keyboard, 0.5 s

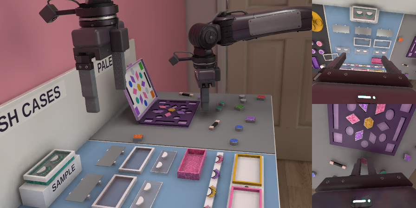R 124 361 940, 0 100 0, 1 0 100, 18. L -99 183 566, 0 100 0, 29 0 96, 110. Base. Camera 391, -2 35 94, 100 7 0

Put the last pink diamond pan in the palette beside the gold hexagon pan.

R> a56 r5 w28 e15 x6 L> a1
